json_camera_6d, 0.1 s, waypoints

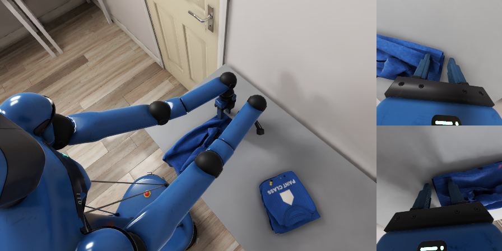R 253 11 1047, -7 43 90, -79 53 -32, 44. L 182 -61 1088, 6 57 82, 78 -54 31, 44. Base. Camera 985, -9 -43 -90
{"right": {"position": [0.253, 0.011, 1.047], "rotation": [0.613, 0.732, -0.296, -0.786, 0.531, -0.316], "gripper": 0.044}, "left": {"position": [0.182, -0.061, 1.088], "rotation": [-0.617, -0.622, 0.482, 0.784, -0.536, 0.312], "gripper": 0.044}, "base": [0.000, 0.000, 0.000]}

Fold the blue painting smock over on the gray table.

{"right": {"position": [0.254, 0.012, 1.050], "rotation": [0.614, 0.729, -0.302, -0.787, 0.533, -0.310], "gripper": 0.044}, "left": {"position": [0.182, -0.060, 1.091], "rotation": [-0.617, -0.622, 0.482, 0.784, -0.537, 0.310], "gripper": 0.044}, "base": [-0.001, 0.000, 0.000]}
